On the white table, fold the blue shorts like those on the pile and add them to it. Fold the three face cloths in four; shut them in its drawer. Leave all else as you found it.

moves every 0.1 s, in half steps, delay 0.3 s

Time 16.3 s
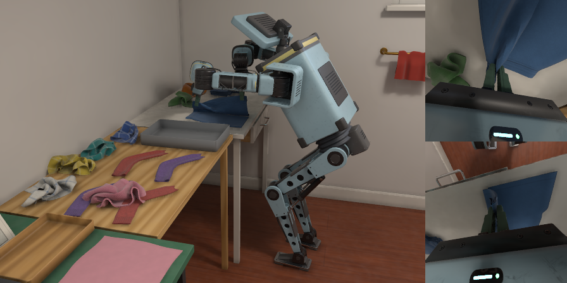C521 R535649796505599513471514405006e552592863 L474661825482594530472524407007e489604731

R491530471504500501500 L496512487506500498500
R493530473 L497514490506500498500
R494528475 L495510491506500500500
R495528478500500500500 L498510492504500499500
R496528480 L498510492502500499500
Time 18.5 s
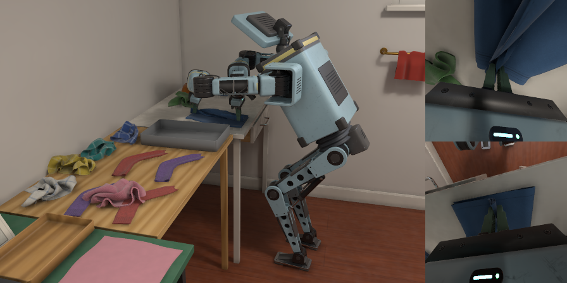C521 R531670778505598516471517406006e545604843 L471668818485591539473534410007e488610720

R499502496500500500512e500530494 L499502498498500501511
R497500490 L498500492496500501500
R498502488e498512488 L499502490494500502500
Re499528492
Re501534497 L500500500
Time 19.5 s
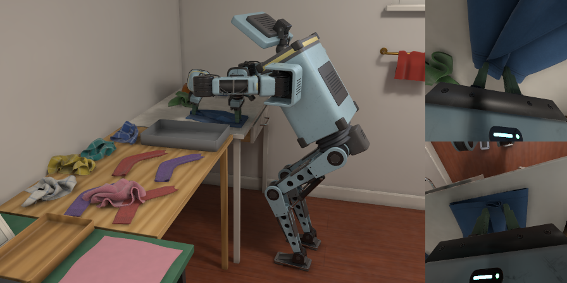C521 R530670775505598516471517406033e545618841 L471668816483592535472530409033e488609720

Re504536494
R499500498500500500512 L499500496498500501511
R500500494 L497498490496500501500
R498500492 L497498490496500501500
hold
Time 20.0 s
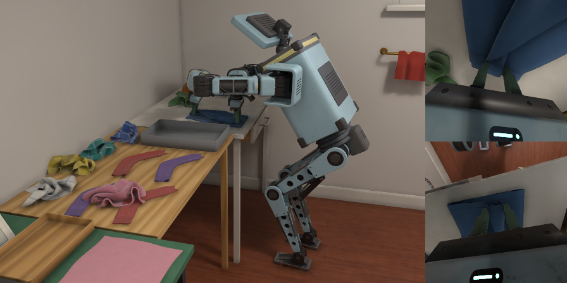C521 R529670774505599516471517406038e545623839 L470668815483593533472528408040e487609720

L499500498
hold
hold
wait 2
R500490500498500501500e497482505 L499502498492500502500
R501482497494498502504e497472511 L499504496484500503500
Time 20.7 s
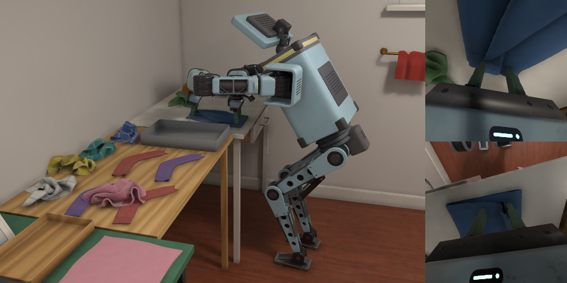C521 R529670773505599516471517406045e545623838 L470668813482593532472526408044e488608719

R501476497490498503500e499474515 L498504494482500504500
R500474500490500503500e499476517 L498504492481500506500
R500474500492500501500e499468517 L496504489481500506500
R501470502490500501503e500462519 L496502487485500505500
R504466511490500503500e502468527 L493500479487500504500
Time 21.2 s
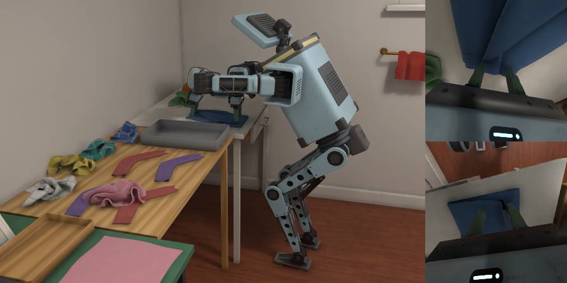C521 R529665773503599511472511405049e545617842 L470669812479596520471513405044e488606725

R506466519492500502500e505480536 L491500471487500504500
R508466525492500502500 L489500468487500504500
R509470529492500502503 L491500467488500502500
R510476530 L493500471490500501500
R511482532497500499500 L493500477494500502500
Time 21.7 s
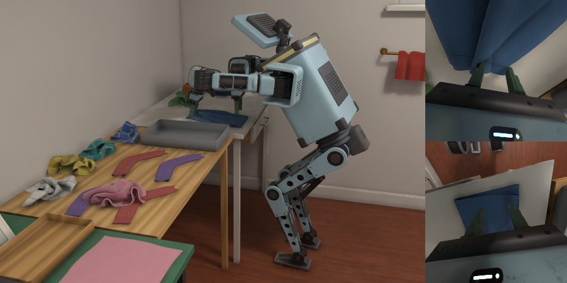C521 R530656776501600503472503404052e546609850 L468669806475596507471499404044e488604726

R510484537e512478538 L494500481e500492487
R511486541e516464541 L494500483498500501500
R514486544e517470541 L495498485
R515488546500500500503 L497500484498500501500
R515490548 L497500484498500501500
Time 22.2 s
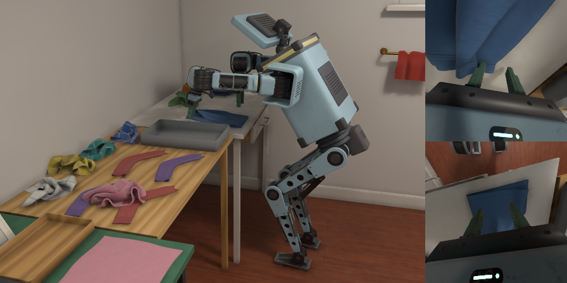C521 R533651786500600500472500404055e549605861 L466669799473596502471494405044e488602722

R515492548 L496500487
R514492548 L496498489498500501500
R514492550 L497496490
R514494548 L498498492
R513494546 L498498492
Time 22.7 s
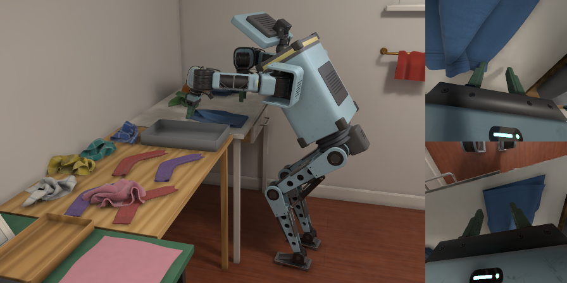C521 R537648799500600500472500404058e555603873 L464669796473596500471492405044e488602719

R511494547 L498496492
R511494547 L498494494502498499500
R510496545 L499494496504498499500
R509496546 L499492496504500499500
R509496546 L499492496
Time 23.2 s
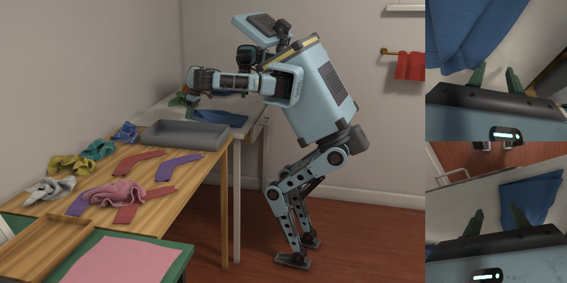C521 R541646812500600500472500404058e563604885 L464668793473596500471492404044e488601717

R508496544 L499490496504500499500
R507496542 L499490498
R505496542 L499490498502500499500
R505496541 L499488498502500499500
R504498539 L499488498504500499500
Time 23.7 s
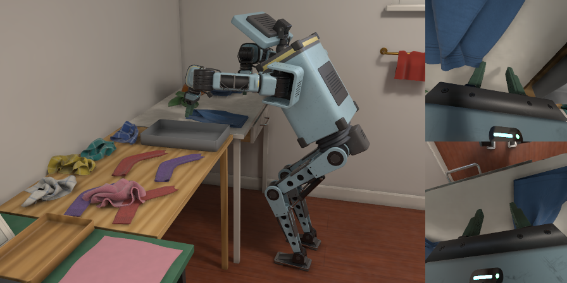C521 R543645825500600500472500404058e572605894 L464665792474596504471496404044e488601714

R504498539 L499490498
R504498537e533498525 L499490498502500499500
R505500534e530496520 L499488498
R504500532 L500490500502500499500
R504500530 L500490500
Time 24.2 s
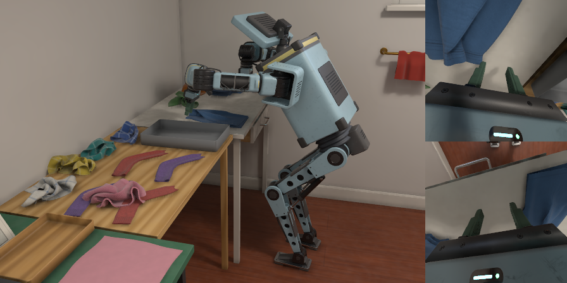C521 R544644836500600500472500404058e581605901 L463662792475597506471498404044e488600713

R502498527 L500490500502500499500
R501500516
R499500504
hold
hold
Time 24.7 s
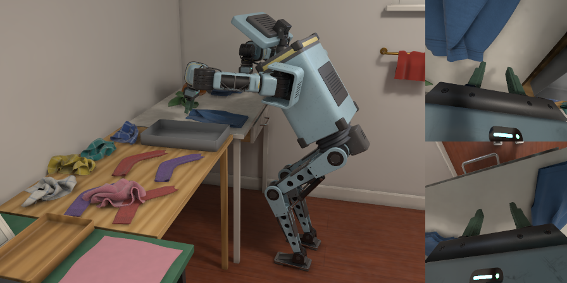C521 R545644843500600500472501404058e587605905 L463660792475597507471500404044e488599711

L505498515e500494513
L512494532500500500503e499492530
L516494541e499494536
L514496544e500494540
L515496546
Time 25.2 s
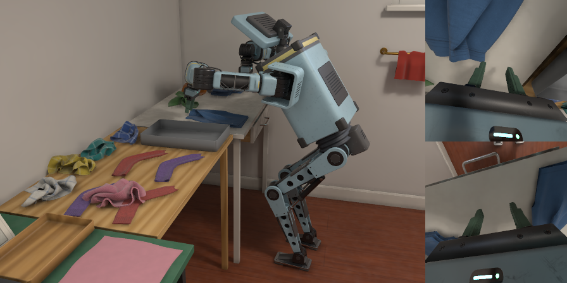C521 R545644843500600501472501404058e587605905 L465659795475597507471500404048e488598715

L517494547
L519500546
L517502545500502500503
L515514546
L514526544
